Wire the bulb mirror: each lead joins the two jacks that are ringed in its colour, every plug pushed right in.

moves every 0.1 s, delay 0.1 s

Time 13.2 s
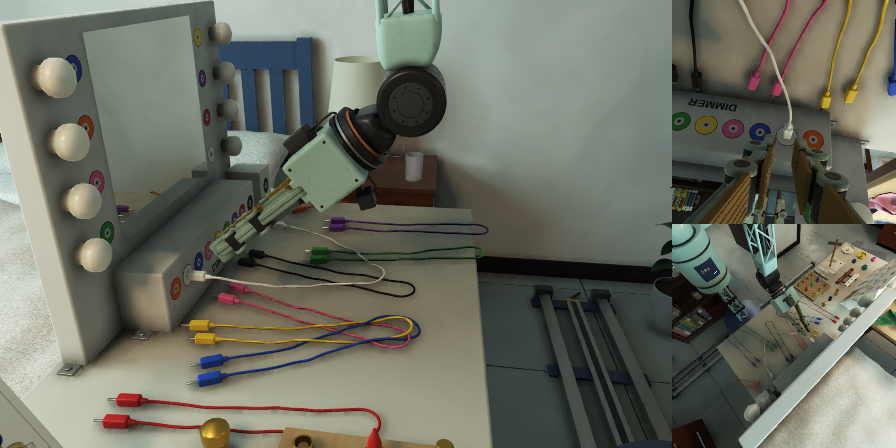C524 R463585438425564514481500402021e527413426

R524484527500503500500
R517493540
R512498549500502500500
R509501553500503500500
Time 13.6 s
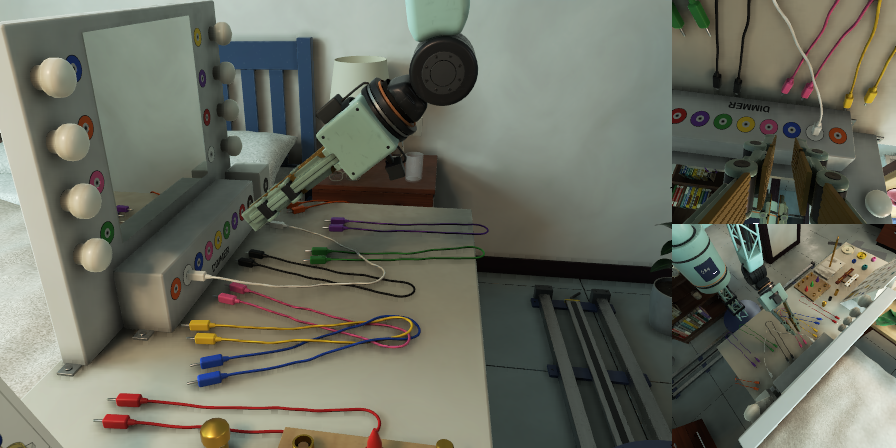C524 R471581453425564517478500402021e528409440

R509500552501503500500
R510500552501503500500
R510501552500503500500
R510501552500503500500
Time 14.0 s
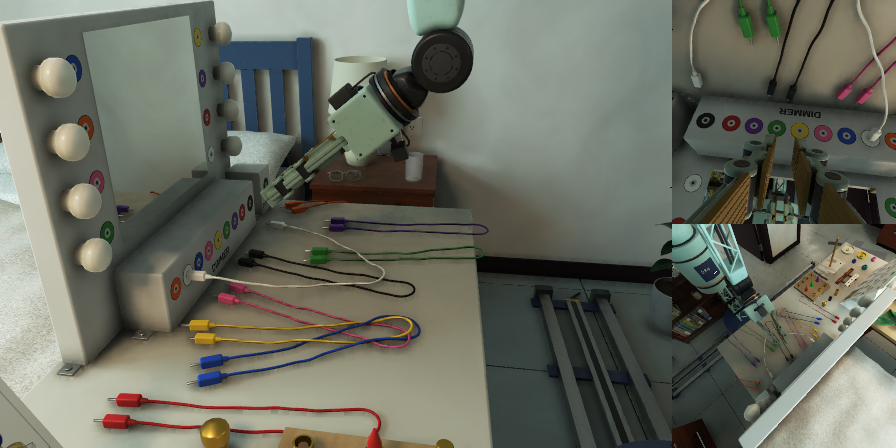C524 R475581477426564520474500403021e529409461

R510501552500503500500
R508504551500503500500
R506509550
R503516544500502500500
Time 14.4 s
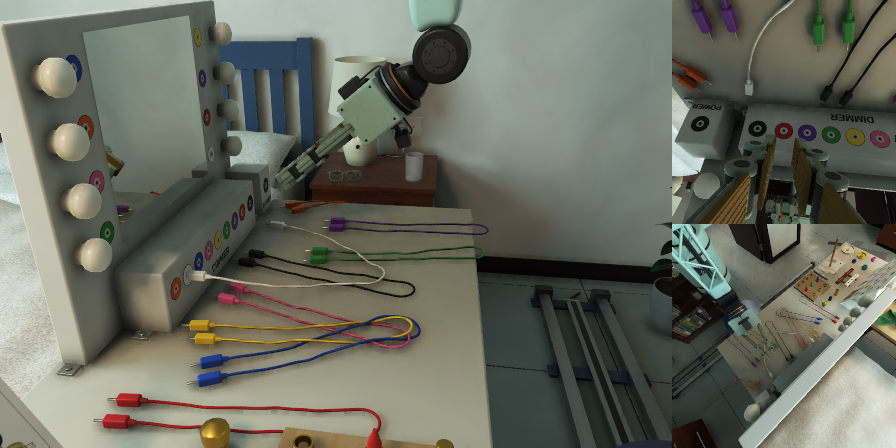C524 R479584502427564522471500404021e534411483

R501519538500502500500
R499516526
R499511514501501500500
R500505505
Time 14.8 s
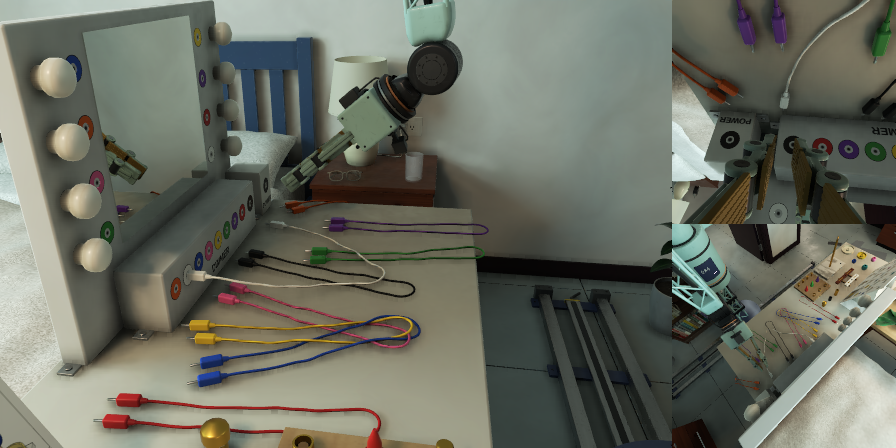C524 R479590511427564523470500405021e534418495

R500501501
hold
hold
R497505500
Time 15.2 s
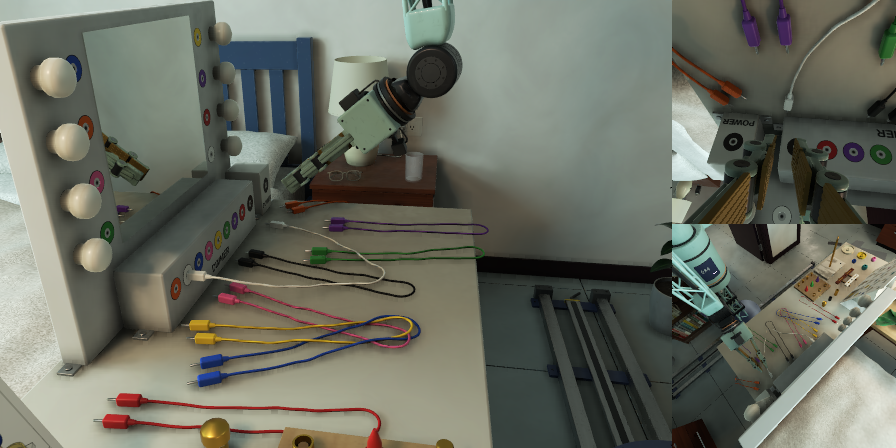C524 R479590512427564524469500405021e534418494

R493511501500501500500
R488520503
R485527504500501500500
R485529504
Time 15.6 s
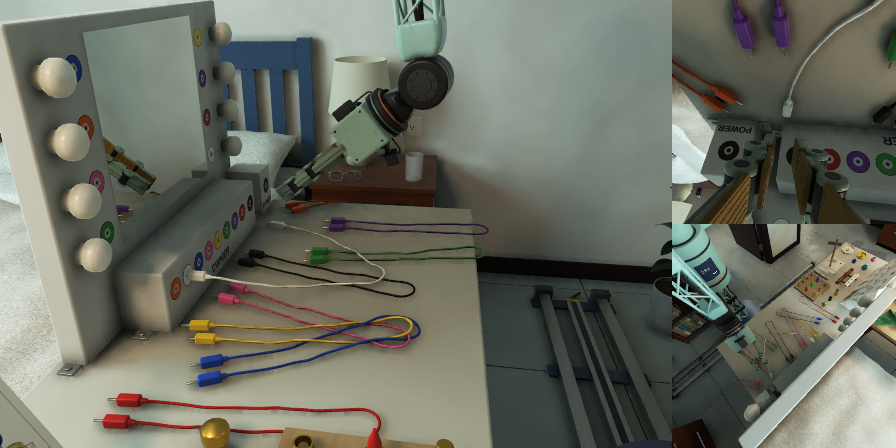C524 R473600513427564524468500405021e531427494

R488527503
R494522502
R497518501
R499513500
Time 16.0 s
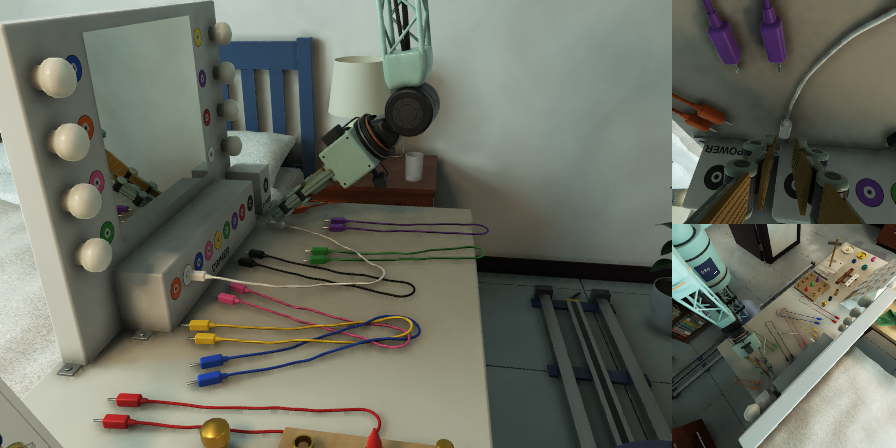C524 R471609514427564525468500405021e528437495

R501509500
R501505500
R500503500
hold
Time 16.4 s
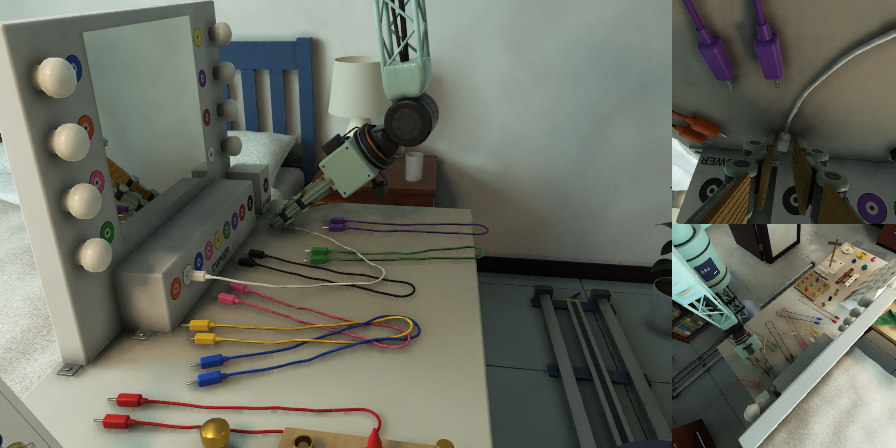C524 R471612514427564525468500405021e527440495

R500500500500500500479
hold
hold
hold
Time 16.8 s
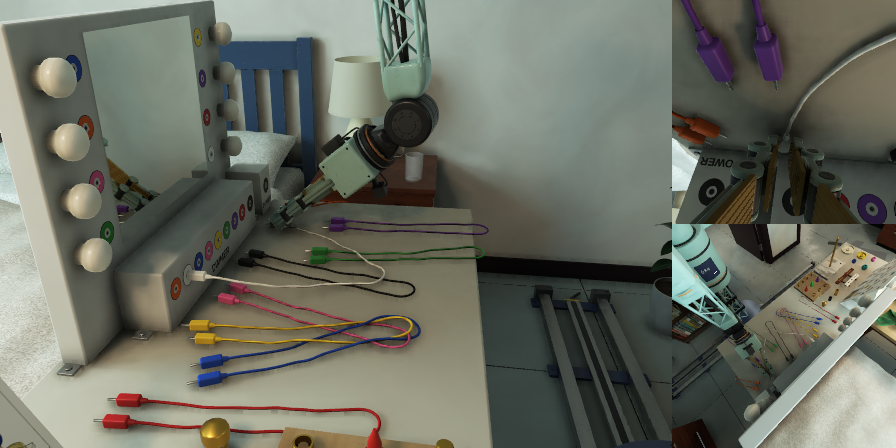C524 R471612514427564525468500405012e527440495

hold
hold
R501493500
R502485500
R505474499
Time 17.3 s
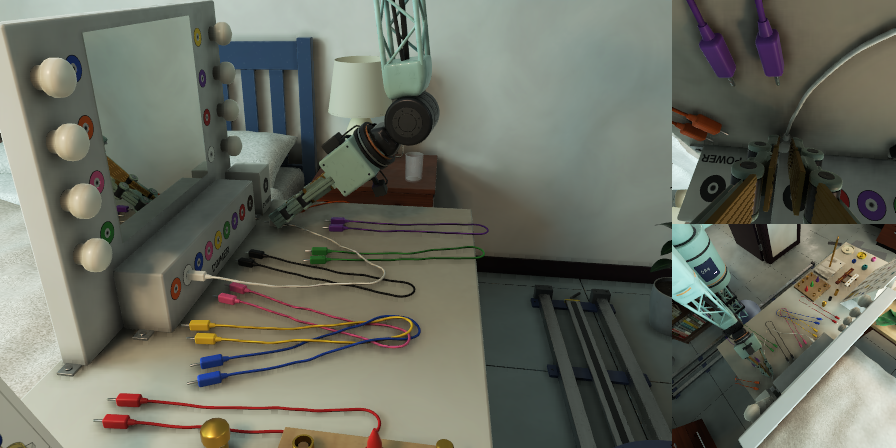C524 R472607514427564525468500405012e528437495

R508466498
R514459497500498499500
R517456497500497500500
R511458498499495500500
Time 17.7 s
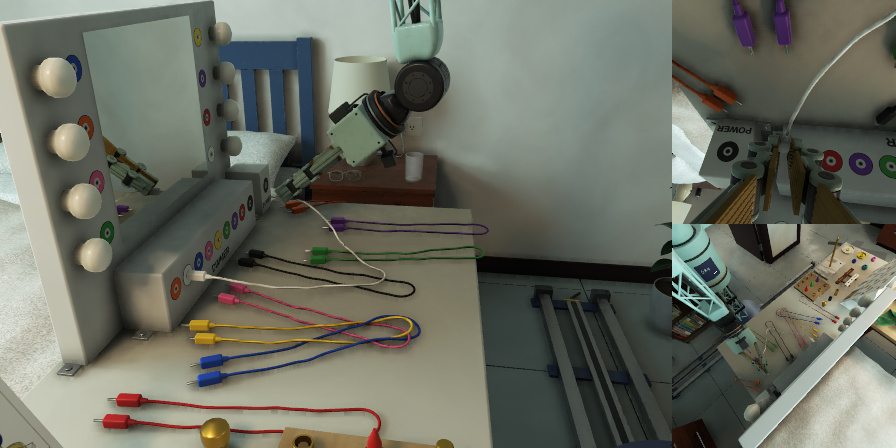C524 R477592513427564523470500405012e534419495

R500462500500493500500
R482471505500493500500
R465479508499494501500
R458487508499495500500
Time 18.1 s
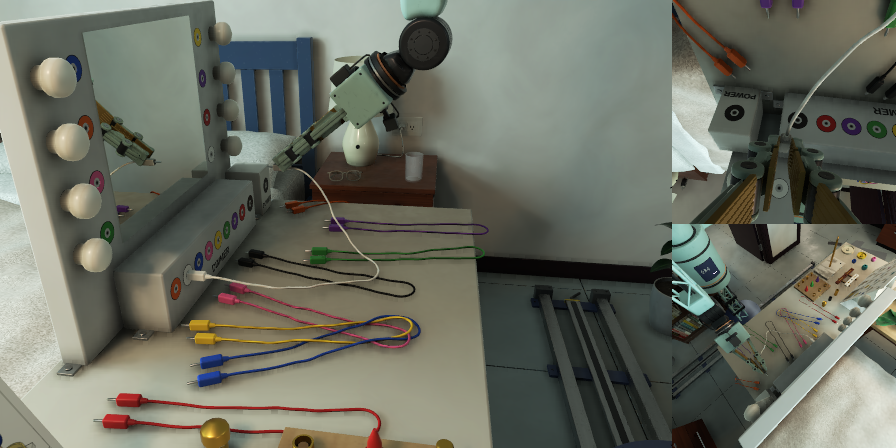C524 R468578515425564516479500402012e541407497

R461490508500496500500
R466493507
R469496506
R476498504
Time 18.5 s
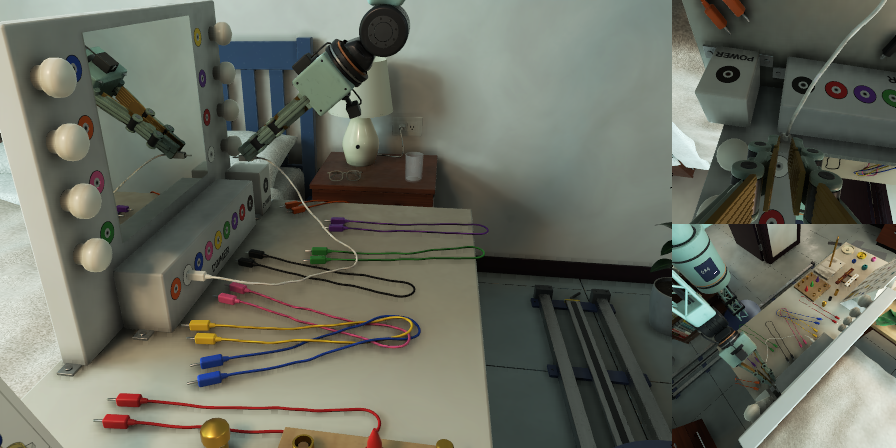C524 R454575518425565514482500402012e541405496

R484499503
R492500501
hold
R500499500
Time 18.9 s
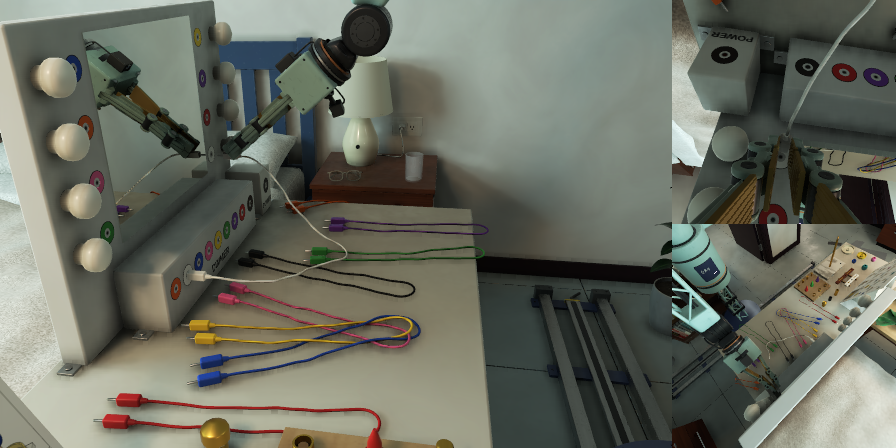C524 R450575518425564514482500402012e541406495

hold
hold
R498500501
R496500501
R495500501
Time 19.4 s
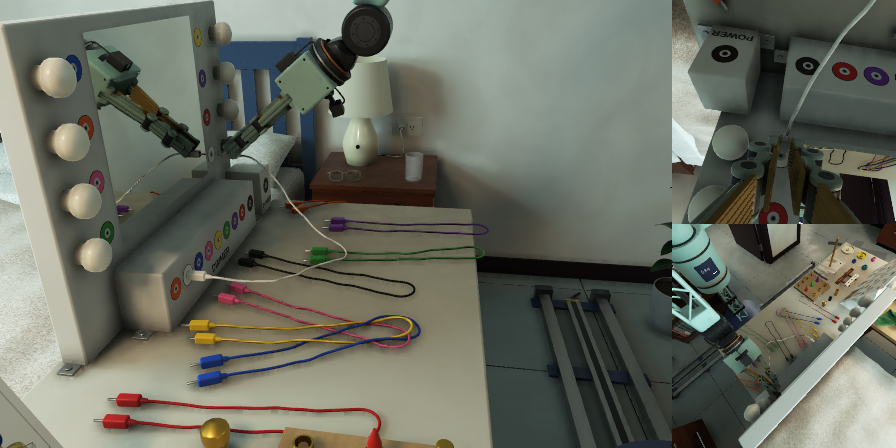C524 R449575519425564514482500402012e540407495

R495500502
R495500502
R494500501
R495499501
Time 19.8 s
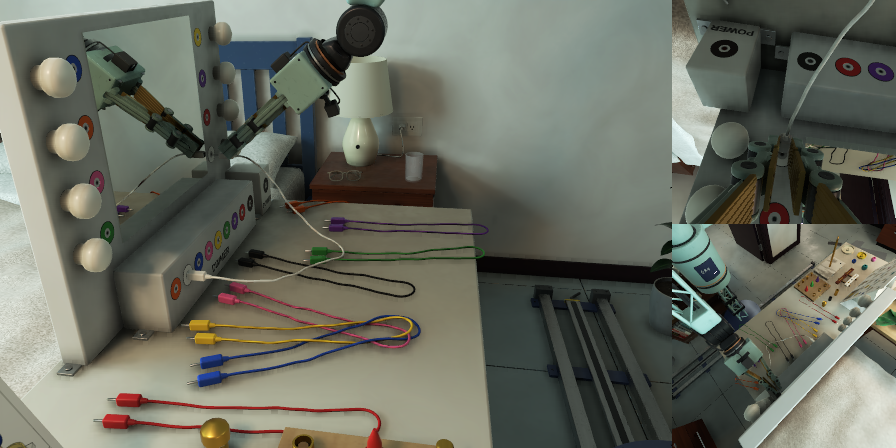C524 R447575519425564514482500402012e540407495

R495500501
R495500501
R494500501
R493500502
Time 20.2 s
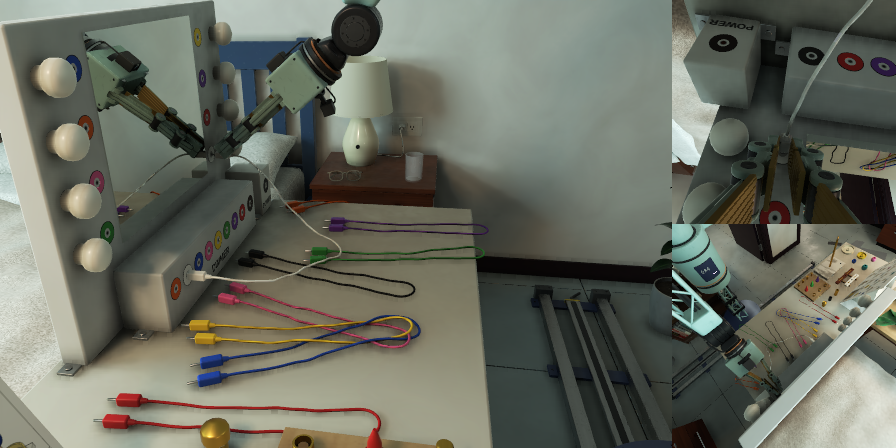C524 R445575519425564514482500402012e540407495

R493500502
R492500502
R490500502
R489500502
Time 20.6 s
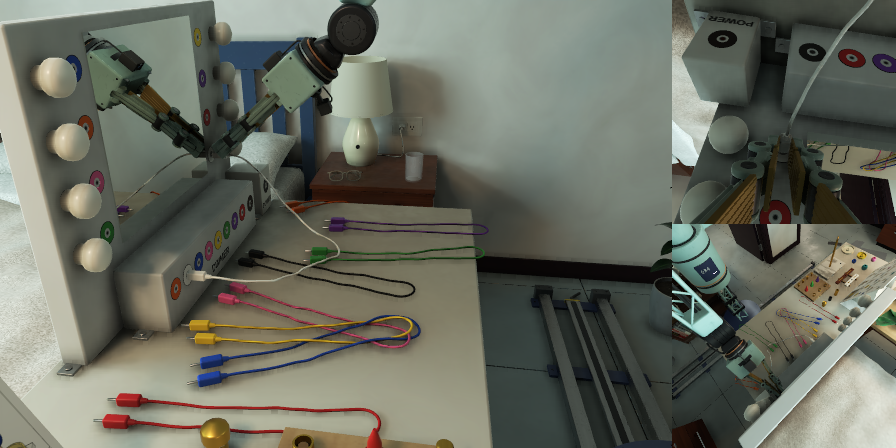C524 R443575520425565514482500402012e540408495

R491500502
hold
R491500502
hold
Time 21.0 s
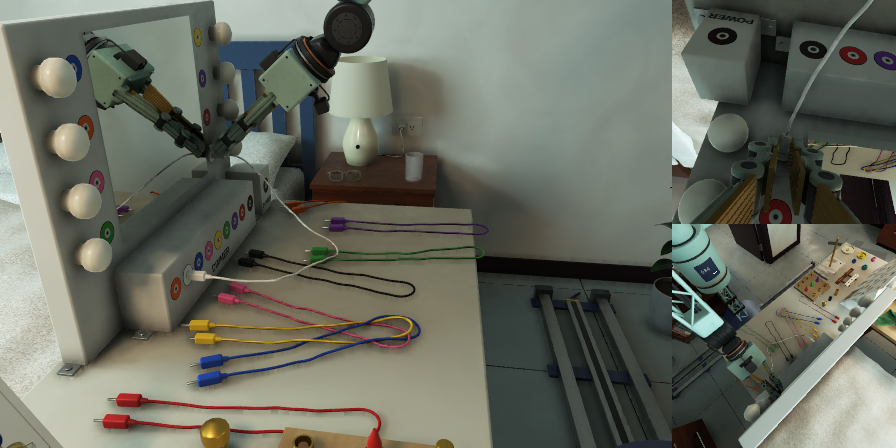C524 R443575520426566514482500402012e540407494

hold
R495500501
R499500500500500502510
R500500500500500502509
hold
R500501500
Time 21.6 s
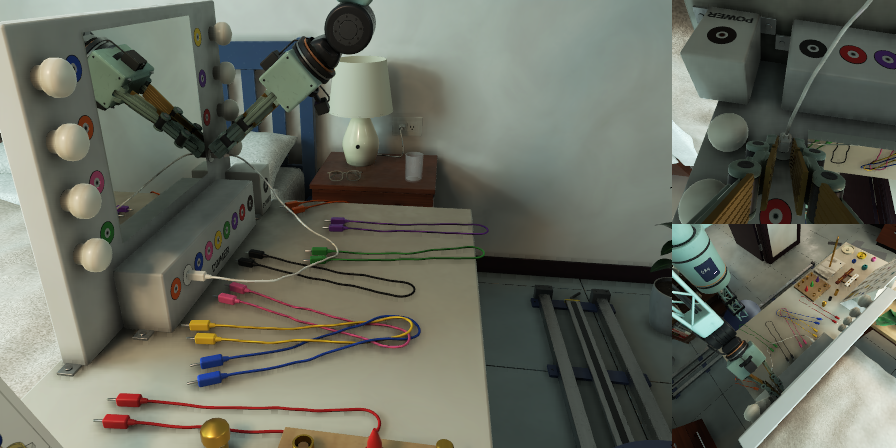C524 R443575520425565514482500402021e540408495

R501500500
R506497499
R512493498
R520488496
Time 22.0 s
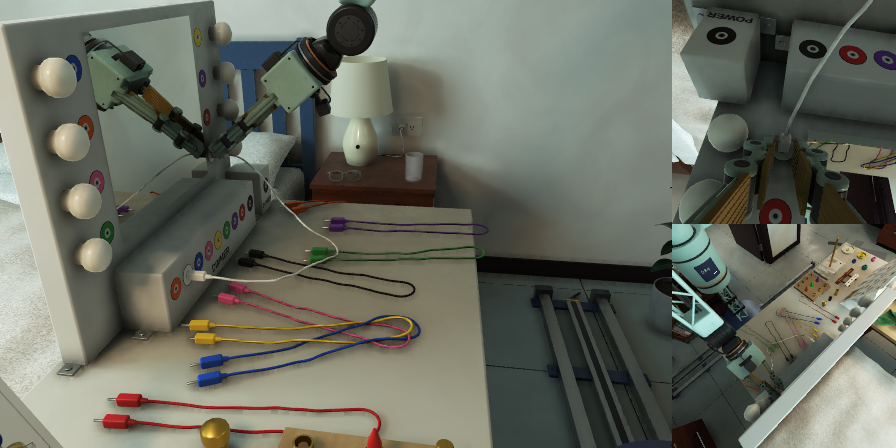C524 R445574520425564514482500402021e541406495

R528486495
R536489493500501500500
R540494491500502500500
R544503488500503500500
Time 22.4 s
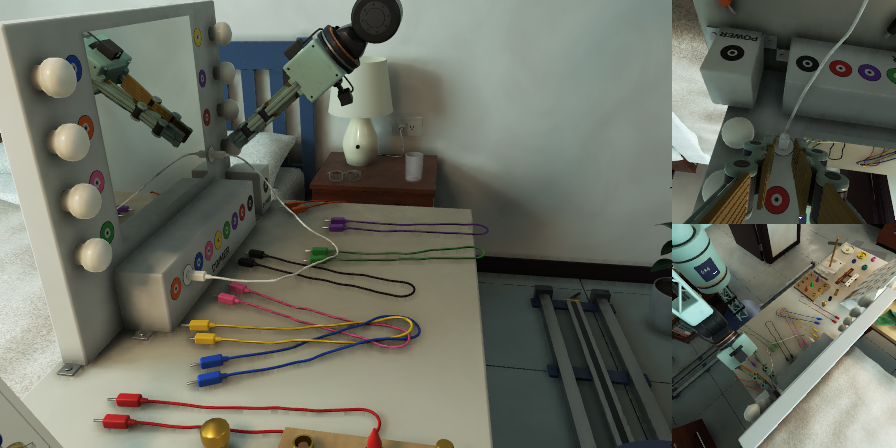C524 R458569517425564515480500402021e545399495

R546508485500504500500
R541512477500506500500
R531515468500507499500
R515517459500507499500
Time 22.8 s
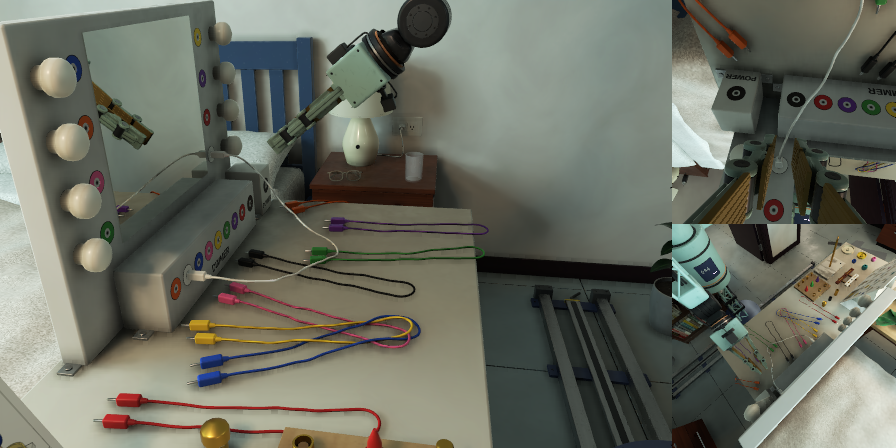C524 R477572509425564520474500404021e541401489

R502517453500507499500
R494519451501507499500
R490521453501507499500
R488525461500505499500
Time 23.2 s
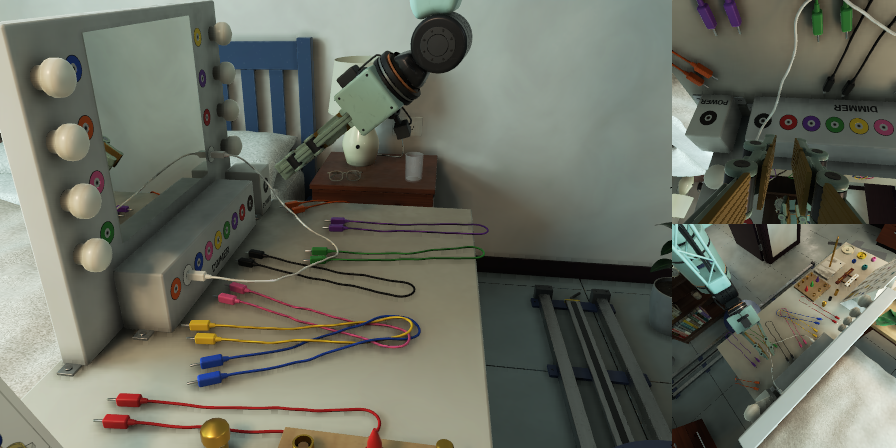C524 R478580489428564527464500407021e530409464

R487526470500504500500
R490522482
R493515490500501500500
R497506497
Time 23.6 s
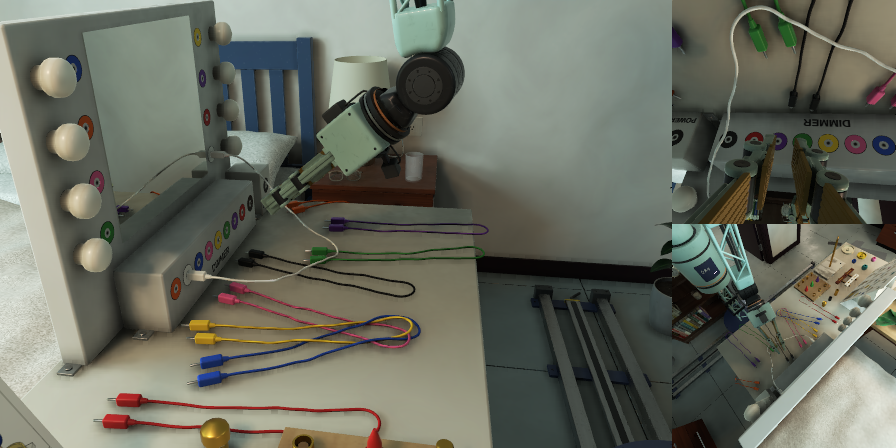C524 R473590478430564531459500409021e524418452

hold
hold
hold
R497505501
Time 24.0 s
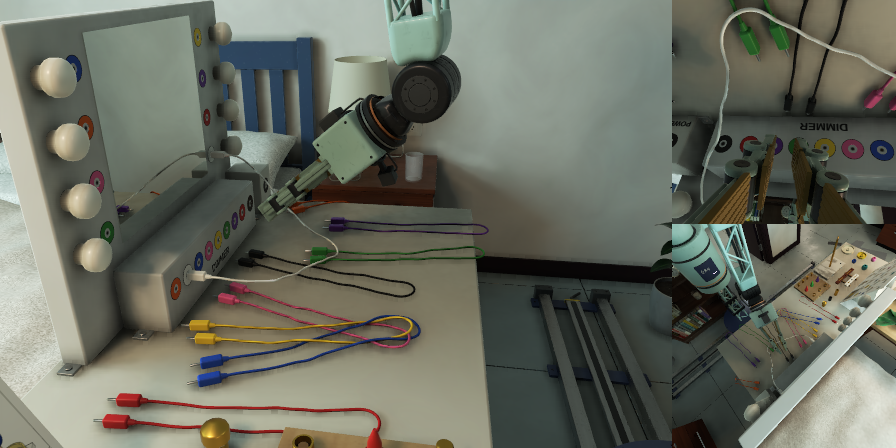C524 R472590477430564531459500409021e524418452

R494511503
R489521505500498500500
R486527507
R486528507500498500500
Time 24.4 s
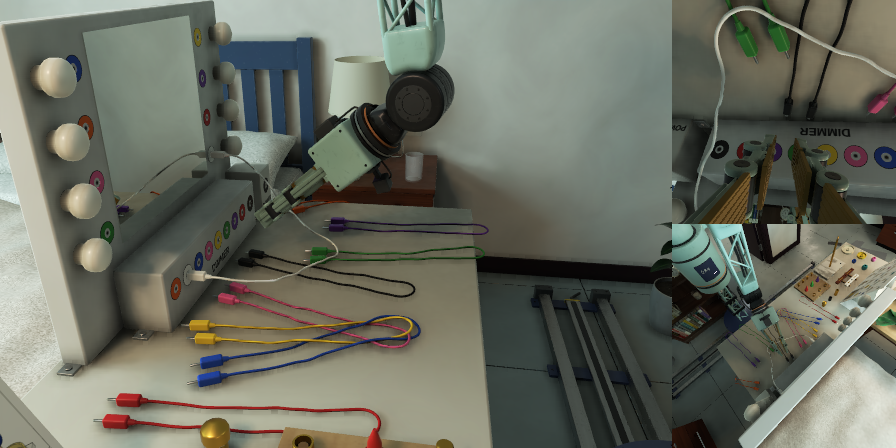C524 R468599479429564530461500408021e521427454

R489526505
R494523503
R497519501
R500514500
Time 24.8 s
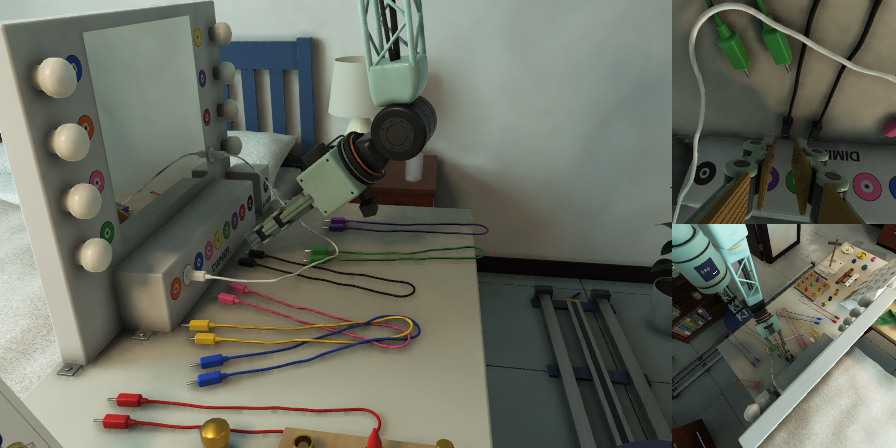C524 R464608481429564529462500408021e518437457

R500508500
R501505500
hold
R500501500
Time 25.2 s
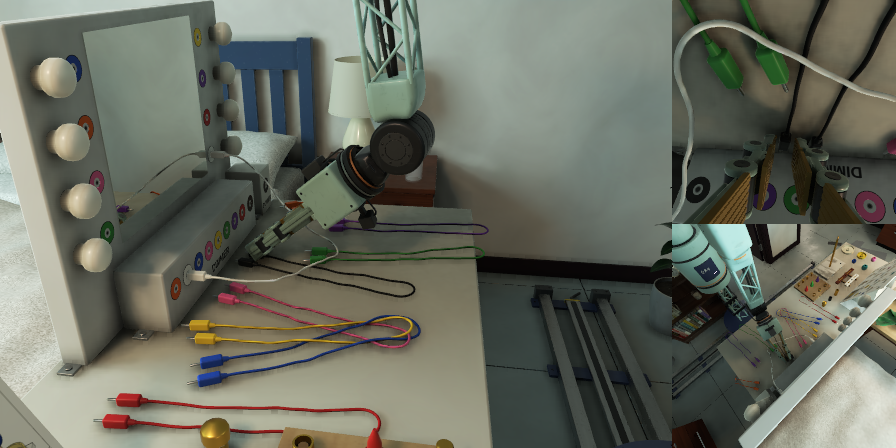C524 R464612481429564529462500408021e518440457

hold
R500500500500500500479
hold
hold
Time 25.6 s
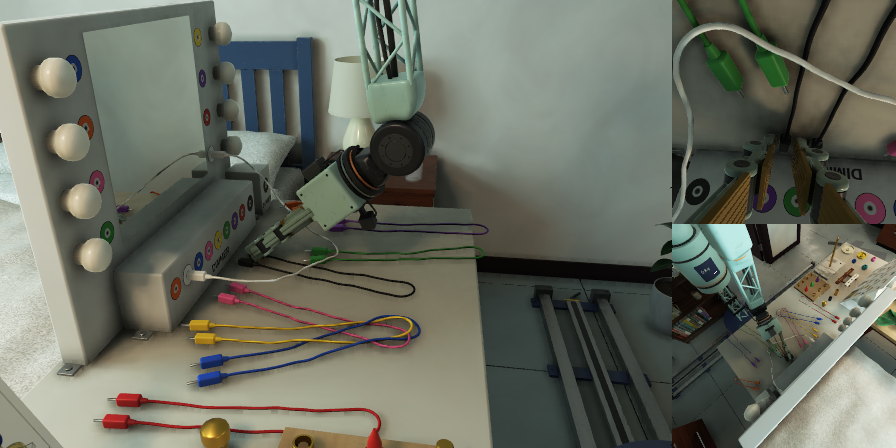C524 R464612481429564529462500408020e518440457

hold
hold
hold
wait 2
R501493500
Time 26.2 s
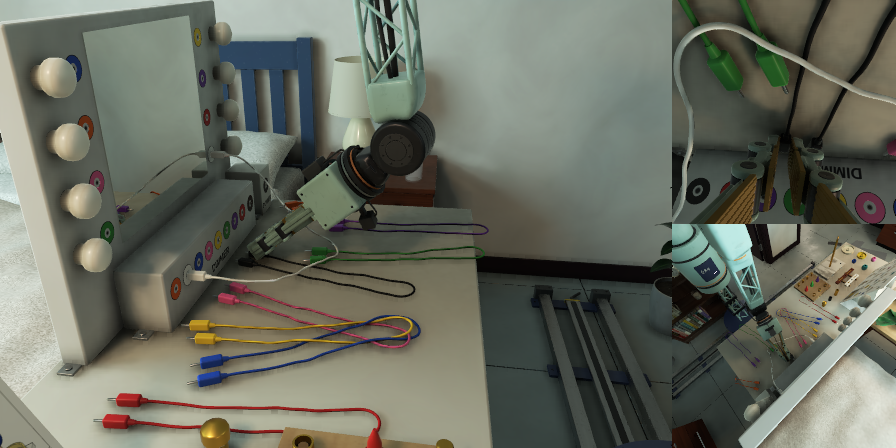C524 R464612481429564529462500408012e518440457

R503484499
R507473498
R510465498
R519463500500498499500
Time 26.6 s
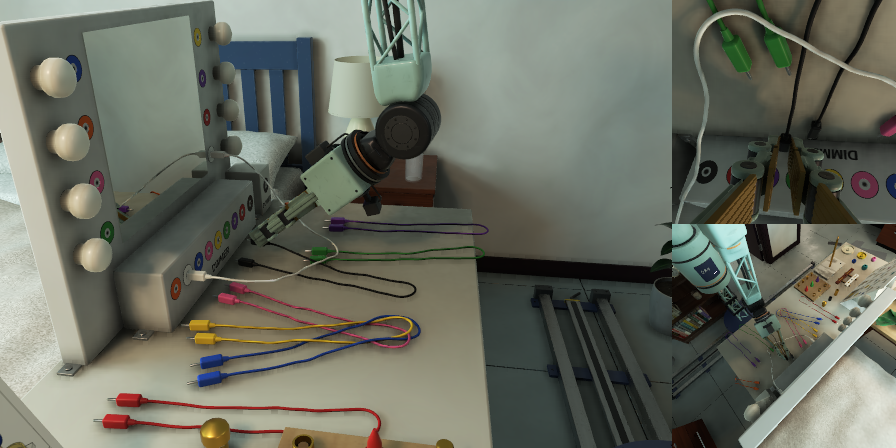C524 R467601480429564529462500407012e521429456

R526465504500496500500
R525475518500494500500
R518487533500492500500
R513496545499491501500
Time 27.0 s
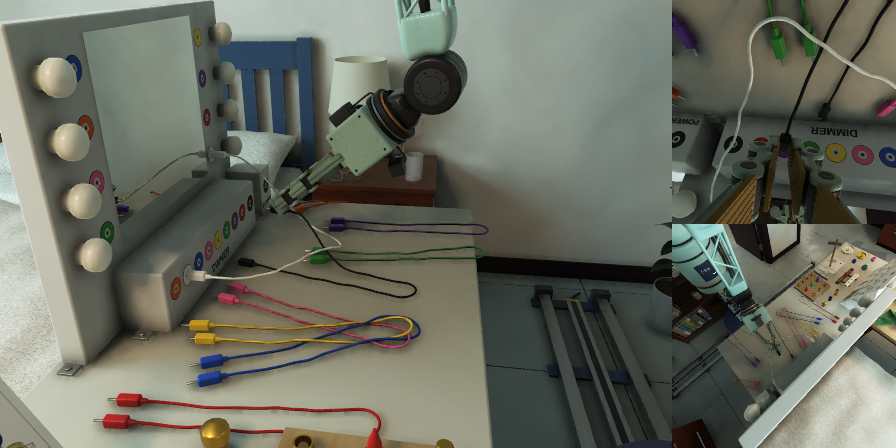C524 R477590487428565524469501405012e527417469

R509499549499491501500
R498502545499492501500
R486505538499494500500
R479512526500496500500
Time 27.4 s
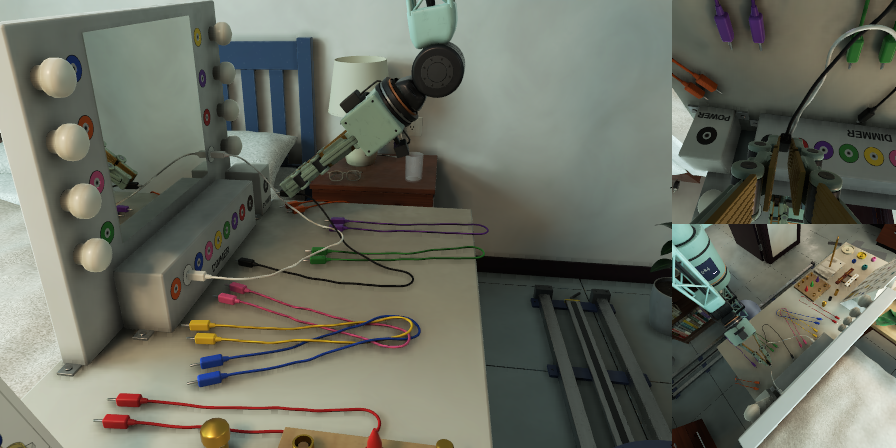C524 R476590506425564515480500402012e535418495

R479518515
R483519506
R489516502
R495509500
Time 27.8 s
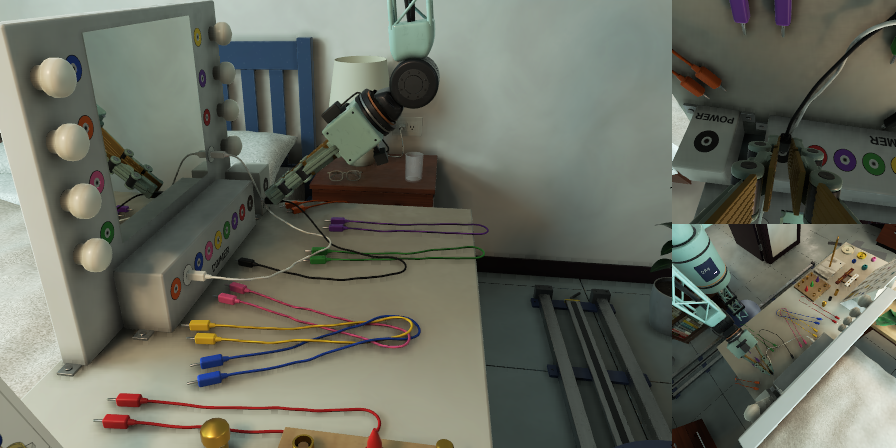C524 R469598511424564514482500402012e533426499

hold
hold
hold
hold
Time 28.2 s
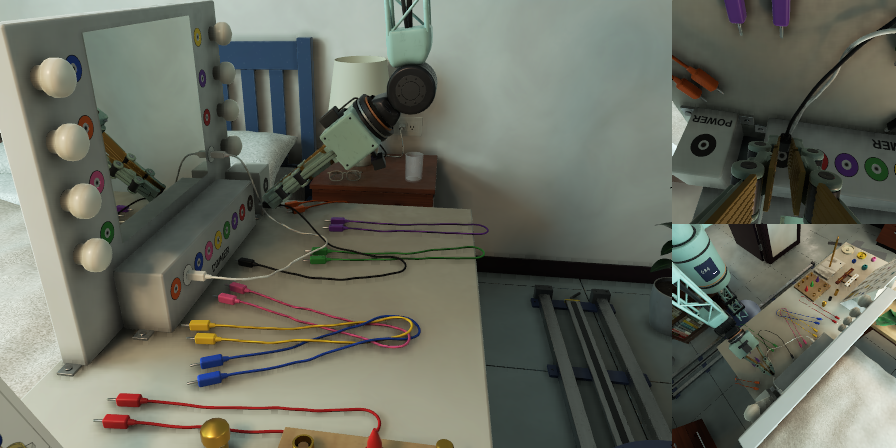C524 R469599510424564515481500402012e533426498

hold
hold
R498500501
R496500501
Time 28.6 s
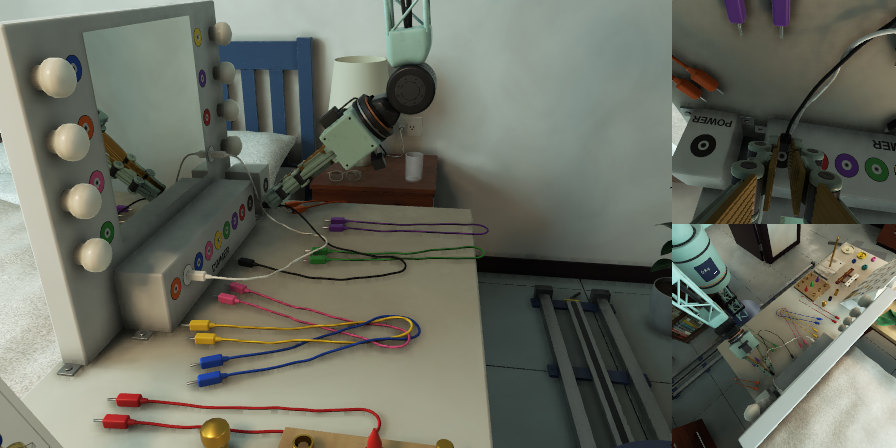C524 R468599511424564515481500402012e532427498

R494500501
R494499501
R495499501
R495499501
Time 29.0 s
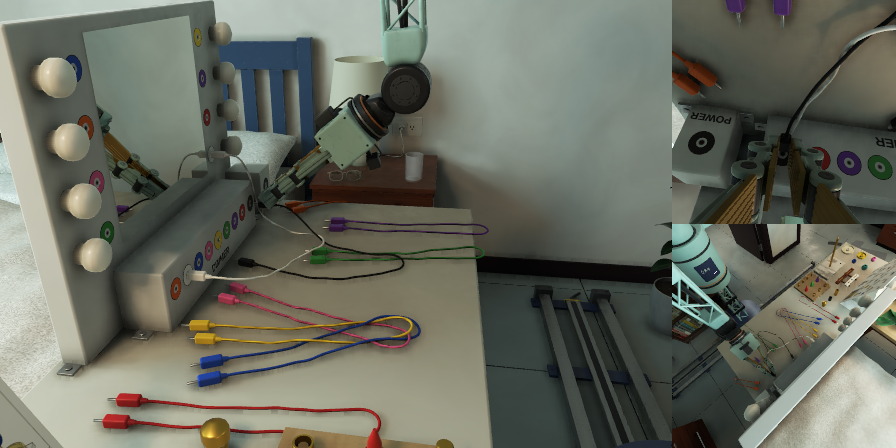C524 R466598511424564514481500402012e532426498

R495500501
R495500501
R495500501
R495500501
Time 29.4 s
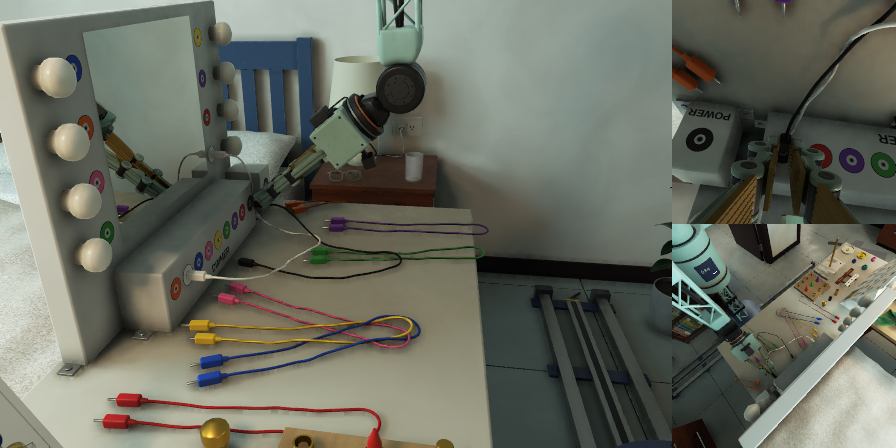C524 R464599511425564514481500402012e532426497

R494499501
R492499501
R492500502
R490500502500500501500
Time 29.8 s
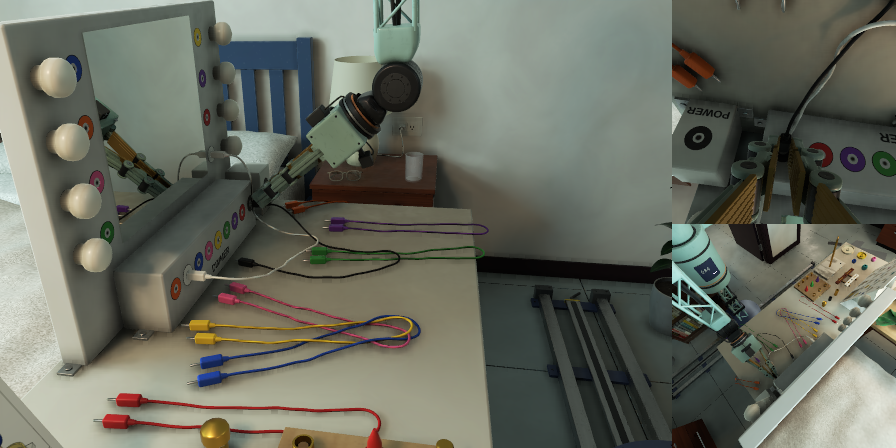C524 R463598511425565514481500402012e532425497

R489500502
R489500502
hold
R489501503
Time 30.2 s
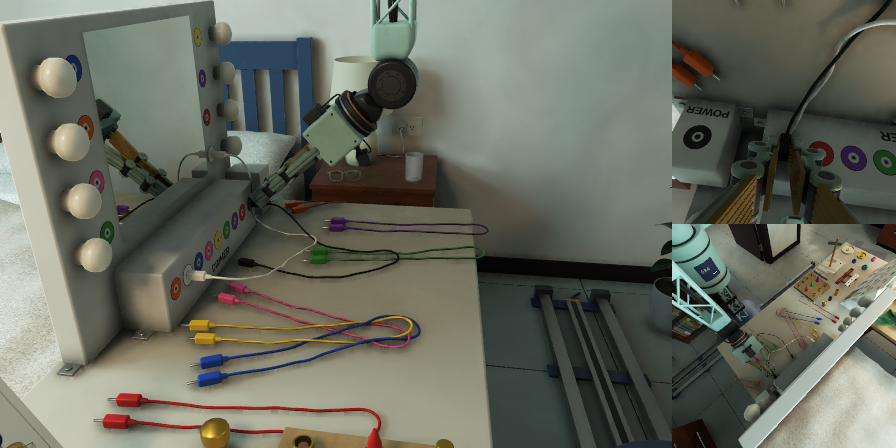C524 R462598512426566514481500402012e532425496

hold
hold
R487501503
R486501503
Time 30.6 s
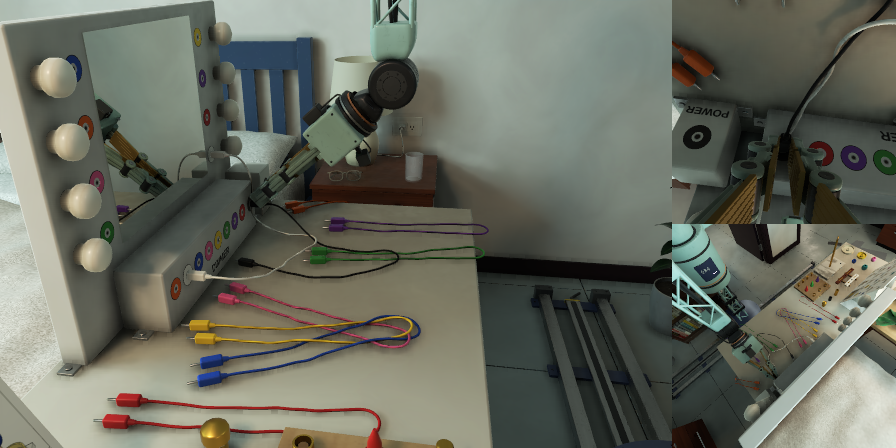C524 R462598512426566514481500402012e532425496

hold
hold
R493501502
R499501501501499503510
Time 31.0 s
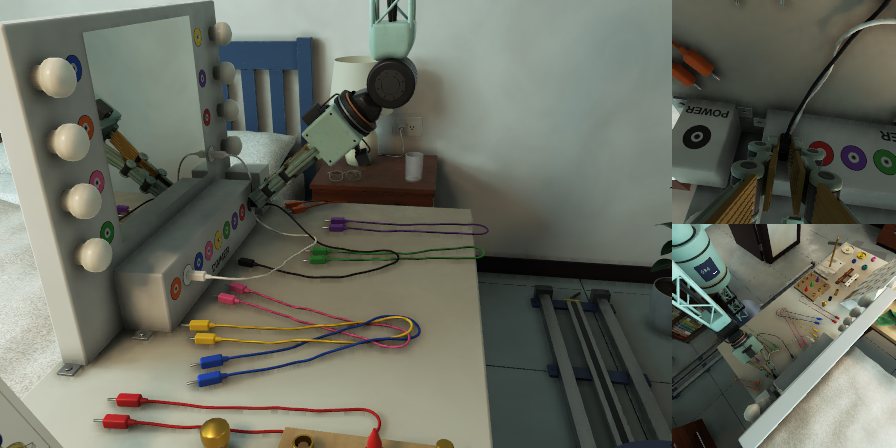C524 R462598511426566514481500402012e532425496

R500501501501499503509
R500500500500500501500
R500500500
R501499500
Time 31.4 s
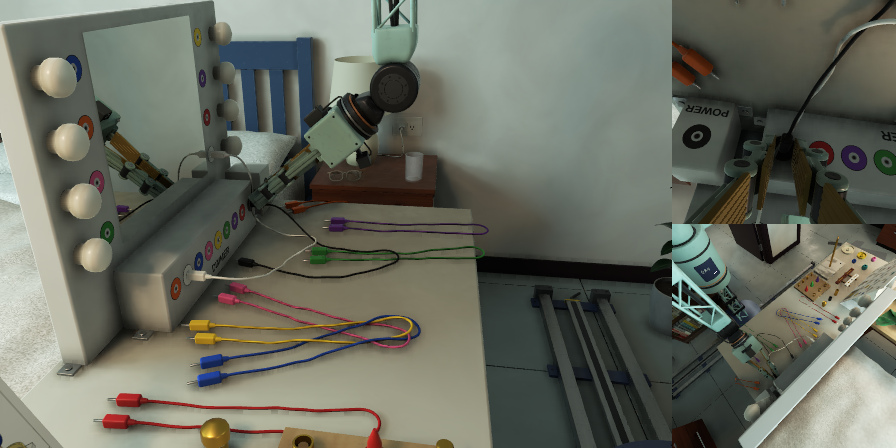C524 R462598512425565514481500402021e532426497

R505496500
R510491498
R518483496
R525478494
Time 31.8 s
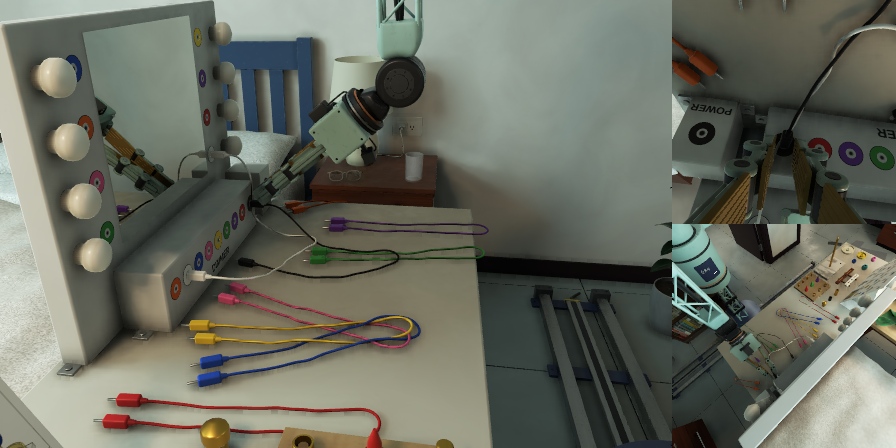C524 R467594511425564514481500402021e534421497

R529473491500501500500
R531472487500503500500
R522478478500504500500
R511486468500505500500
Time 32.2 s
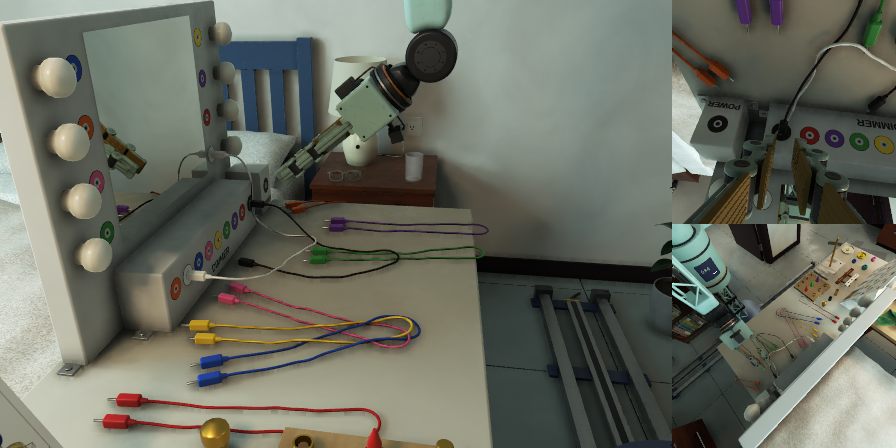C524 R479583505425564517478500403021e537410492

R499494457500506500500
R493499450501507500500
R489503447501508500500
R487507449501508499500
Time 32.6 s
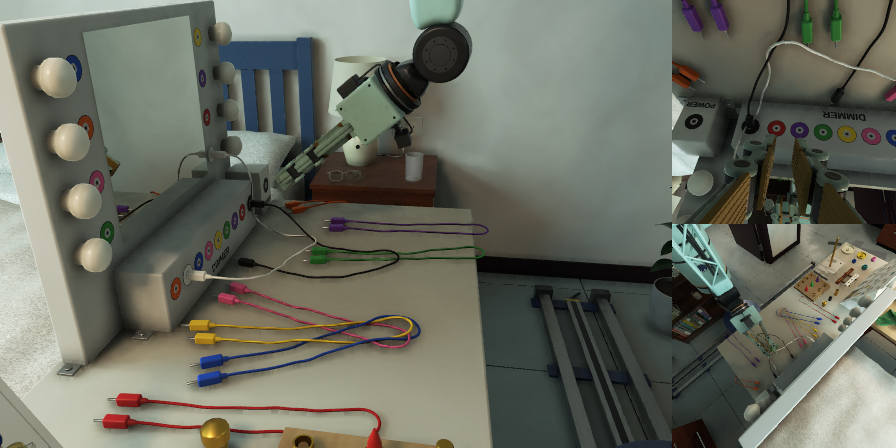C524 R477581485427564524469499405021e530409466

R484515457501506499500
R482521467500505500500
R485520480
R491513490500502500500
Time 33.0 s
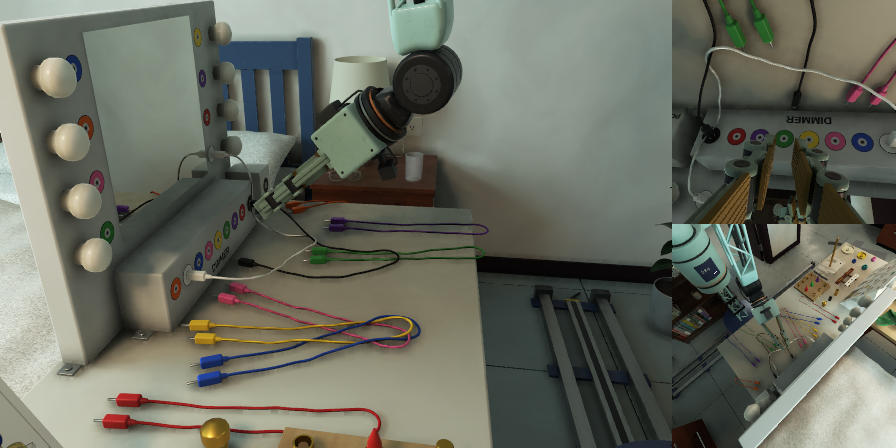C524 R470589470429564530461500408021e525417445

R496506497
hold
hold
hold
